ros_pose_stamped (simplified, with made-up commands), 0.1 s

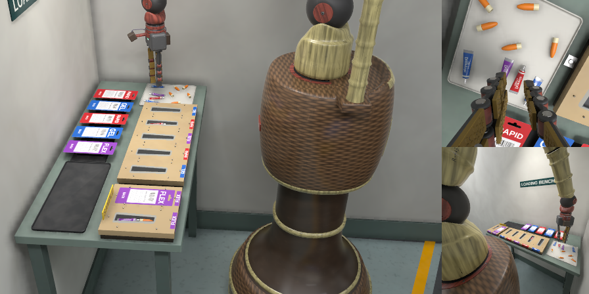R 550 -254 78, 0 1 -100, -38 92 1, 23. Camera 339 1397 871, -1 -84 -54, -100 -1 3
pose: {position: {x: 0.5495, y: -0.2539, z: 0.0777}, orientation: {x: 0.194, y: -0.981, z: -0.005, w: 0.001}}
gripper: {position: 0.0229}

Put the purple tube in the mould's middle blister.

pose: {position: {x: 0.5510, y: -0.2718, z: 0.0738}, orientation: {x: 0.082, y: -0.997, z: -0.001, w: 0.001}}
